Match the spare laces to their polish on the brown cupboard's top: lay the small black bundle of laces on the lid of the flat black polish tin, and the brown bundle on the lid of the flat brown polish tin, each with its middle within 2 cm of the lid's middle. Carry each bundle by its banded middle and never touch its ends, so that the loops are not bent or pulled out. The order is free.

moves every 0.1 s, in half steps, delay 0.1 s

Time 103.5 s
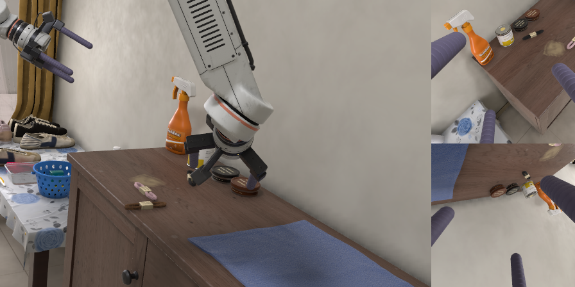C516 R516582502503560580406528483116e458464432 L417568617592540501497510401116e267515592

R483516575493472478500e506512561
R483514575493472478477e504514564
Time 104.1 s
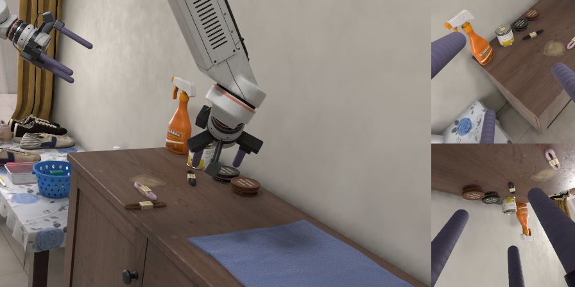C516 R511587529495567574426547452083e458469452 L416568617592540501497510401116e267515591

R485514575493472478500e487524571
R485516575493472478489e487526569
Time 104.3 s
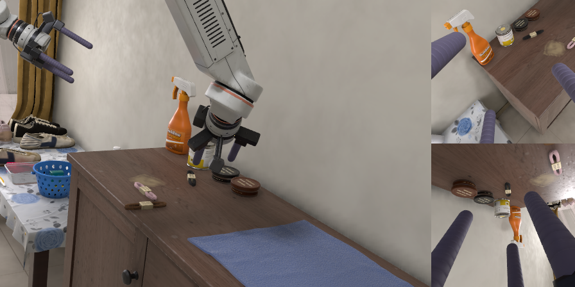C516 R509589537493570571436552443073e456471460 L416568617592540501497510401116e267515591

R485518575493474478500
R487518575493474478490
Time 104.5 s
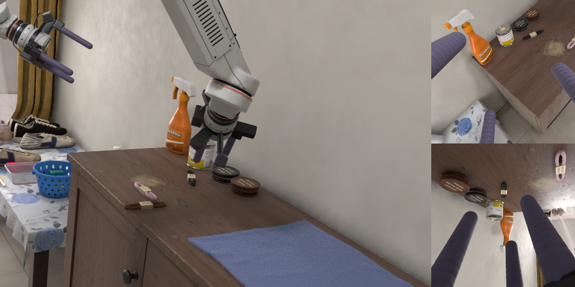C516 R507592546492572569447555435062e454474468 L416568618592540501497510401116e267515591

R487520573493474478500
R487522573493474478493e480538567
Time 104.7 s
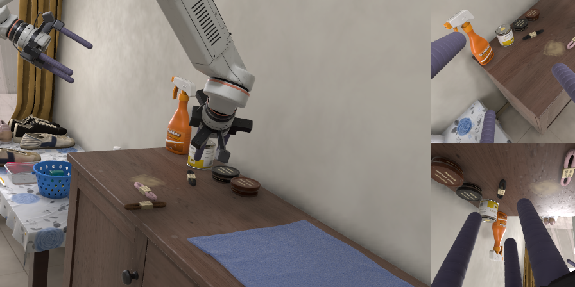C516 R506594555491575566459557429051e453477474 L416568617592540501497510401116e267515591

R485524573491474477500
R485526573491474477500e491544551
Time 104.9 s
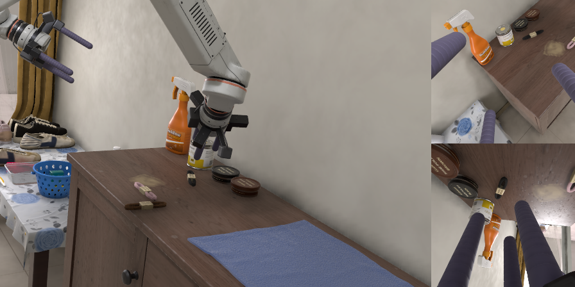C516 R504597563490578562472558423044e450482482 L416568617592540501497510401116e267515591

R489532569493474478500e508548535
R492538564493474478500e512554531
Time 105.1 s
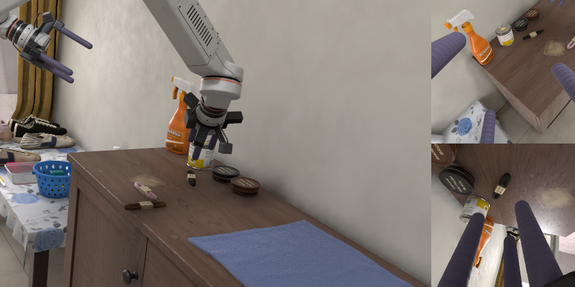C516 R503601572491581559485557419044e450486486 L416568618592540501497510401116e267515591

R490540555495476480500e512554527
R493538546495478482500e515550521
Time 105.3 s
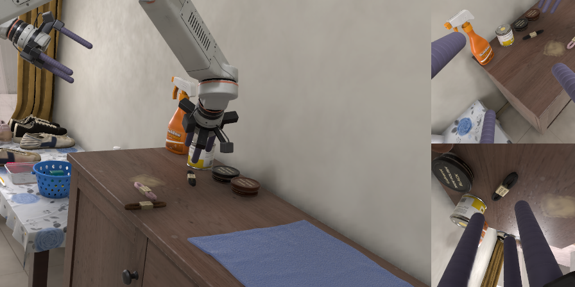C516 R502606579491583556498556417044e451492488 L416568617592540501497510401116e267515591

R496534532495484486500e511544517
R497528518499488490500e505536516
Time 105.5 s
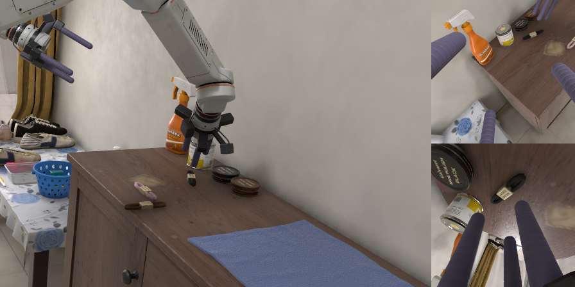C516 R501610583492584553507554416044e453497490 L416568617592540501497510401116e267515591

R498516506500494494500e499522512
R500504500500498496500e500510506
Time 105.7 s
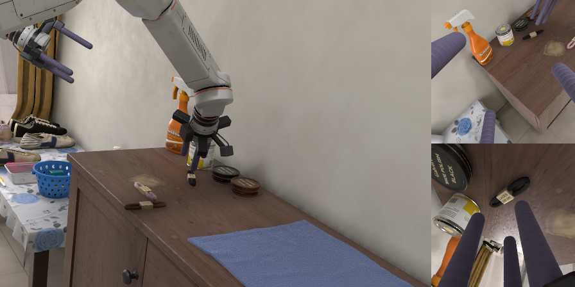C516 R501612584493585553510553416044e452499491 L416568618592540501497510401116e267515591

hold
hold
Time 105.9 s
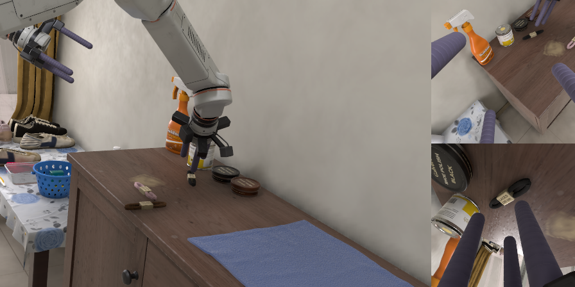C516 R501612584493585553511553416044e452499492 L416568617592540501497510401116e267515591

hold
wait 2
R498494494
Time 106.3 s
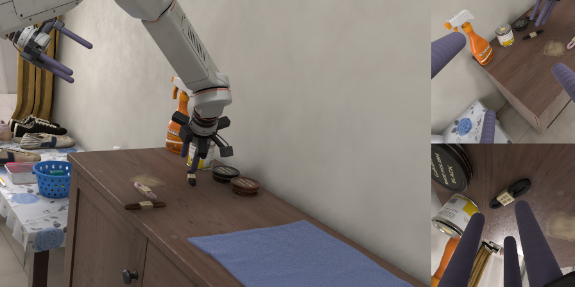C516 R501613584493585553511553416044e452499492 L416568617592540501497510401116e267515591

hold
R500496496
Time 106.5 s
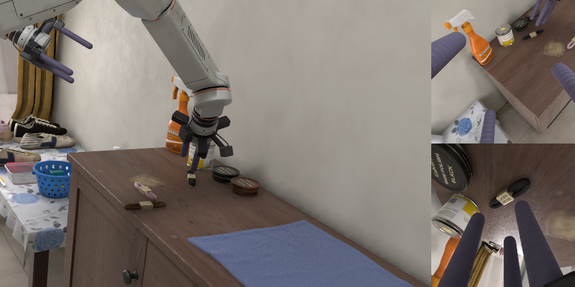C516 R501612584493585553511553416044e452498491 L416568617592540501497510401116e267515591

hold
hold
R499508510e508522505
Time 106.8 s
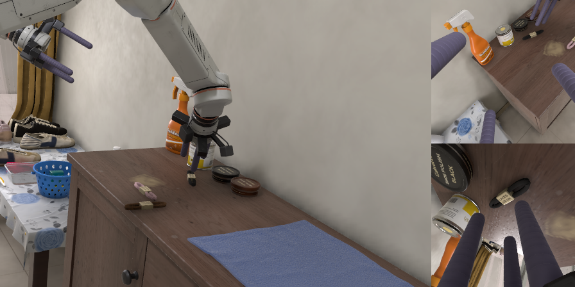C516 R501612584493585553511553416044e453498491 L416568617592540501497510401116e267515591

R499520520500502500500e511536509
R500532526
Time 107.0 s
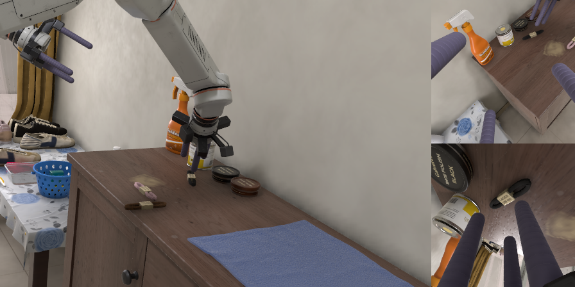C516 R501614585493585553511553416044e454502492 L416568617592540501497510401116e267515591

R500536528
R499536522
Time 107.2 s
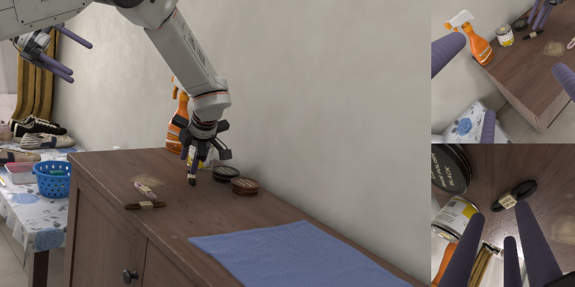C516 R501618589493585553510553416044e454507494 L416568617592540501497510401116e267515591

R497530514
R497520508
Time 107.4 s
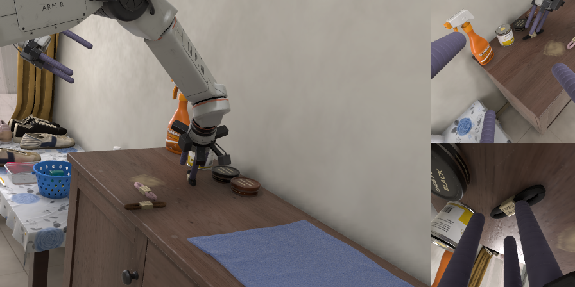C516 R501622591493585552510553416044e454511495 L416568618592540501497510401116e267515591

R500514504502502500477
R500508500
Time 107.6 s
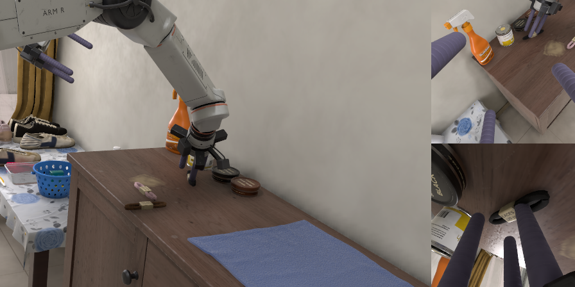C516 R501624592494585553510553416044e454513496 L416568617592540501497510401116e267515591

R500502498500500500500
hold
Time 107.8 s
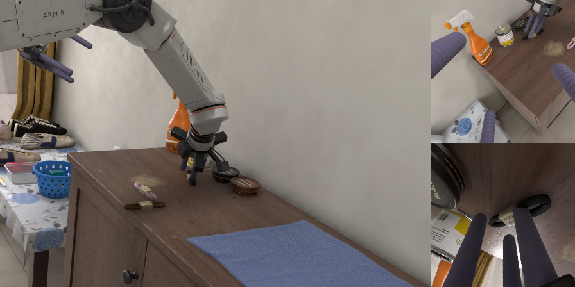C516 R501625592494585553510553416028e455514496 L416568617592540501497510401116e267515591

R498500498
hold
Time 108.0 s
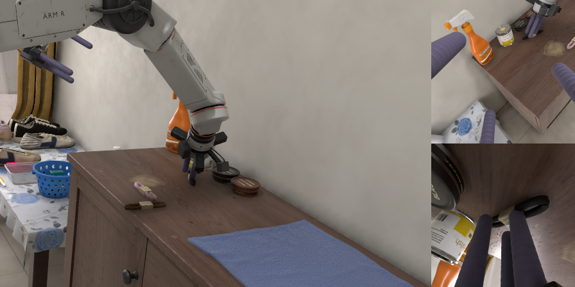C516 R501625593494585553510553416025e455514496 L416568617592540501497510401116e267515591

hold
hold
R498500496500500500506
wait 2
R498488496
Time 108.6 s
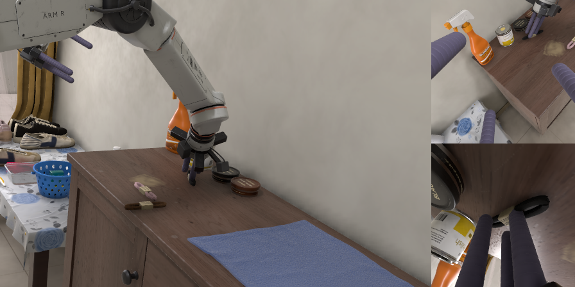C516 R501625593494585553510553416025e454514496 L416568617592540501497510401116e267515591

R500474496
R506462496500508500500
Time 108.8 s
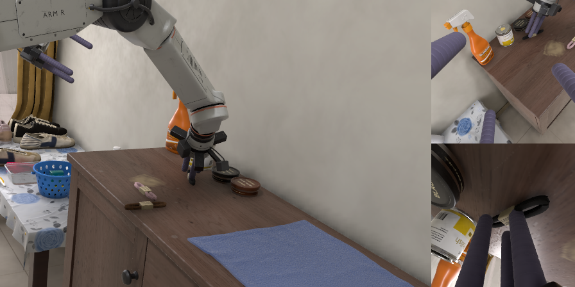C516 R501623592494585553510553416025e454512496 L416568617592540501497510401116e267515591

R510456497502516500500e496472494
R516454495502524500500e497468490
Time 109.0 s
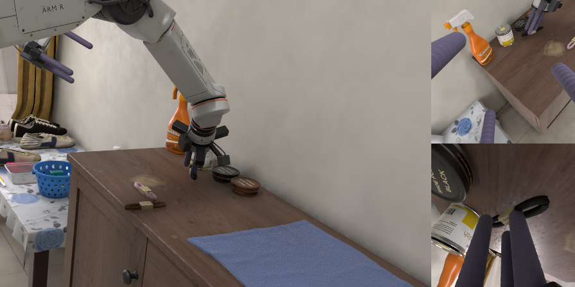C516 R502618592497584553505553416025e453508495 L416568617592540501497510401116e267515591

R524452494500530500500e486468497
R531456492500532500500e482474505
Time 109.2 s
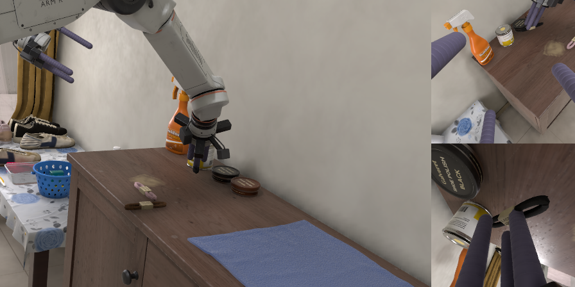C516 R505613592503584554495554416025e452503494 L416568617592540501497510401116e267515591

R537462492500532498500e484482505
R543468493500532498500e488492505
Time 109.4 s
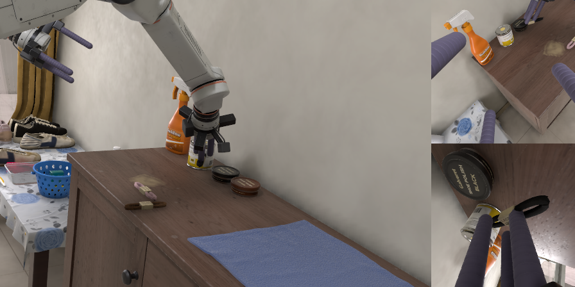C516 R509609591510584553485554417025e451500494 L416568617592540501497510401116e267515591

R545474491500532500500e487502511
R542482495502528500500e491510511
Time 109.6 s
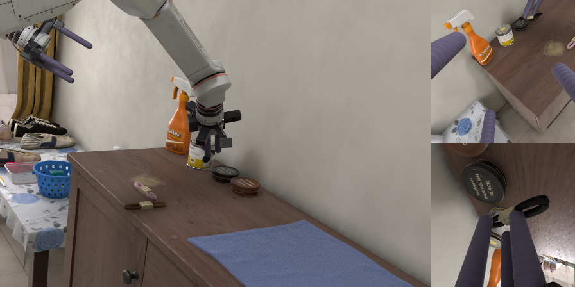C516 R514607591516584551474554420025e449500495 L416568617592540501497510401116e267515591

R538490499502524498500e495518512
R528498500500518498500e497522514
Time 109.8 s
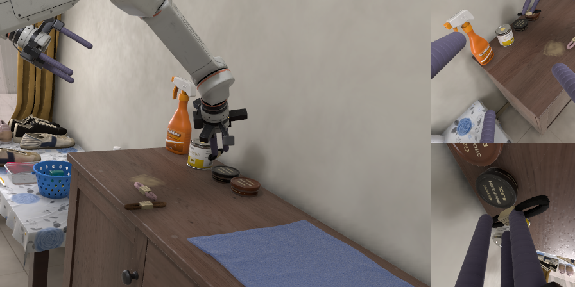C516 R519606591521584550467554423025e449501495 L416568617592540501497510401116e267515591

R518502503500514498500e497522512
Re497516510
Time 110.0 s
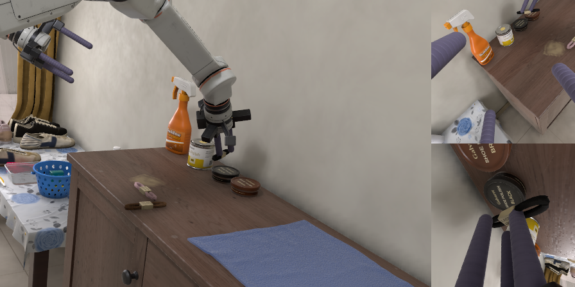C516 R521606592524584549463554425025e449503496 L416568617592540501497510401116e267515591

R500498498500502500500
hold
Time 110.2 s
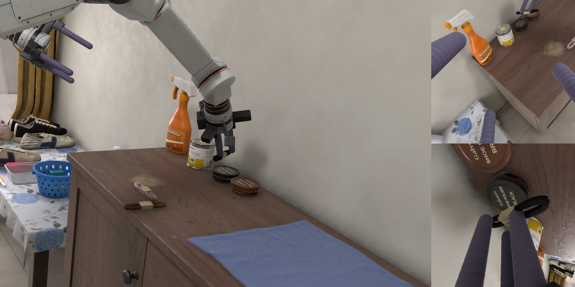C516 R521606592524584549462554425025e448503497 L416568617592540501497510401116e267515591

hold
hold
R505506510
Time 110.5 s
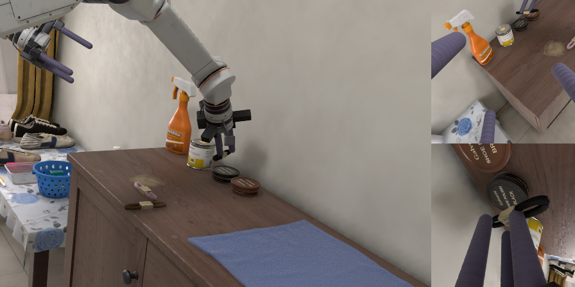C516 R521606592524584548462554425025e448503497 L416568617592540501497510401116e267515591

R513514523e516550507
R516526529
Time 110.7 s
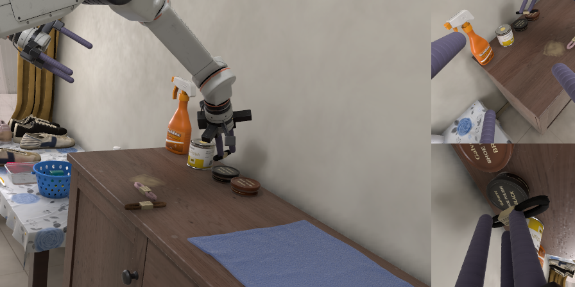C516 R522607594524584548462554425025e450508498 L416568617592540501497510401116e267515591

R518530527
R511532523
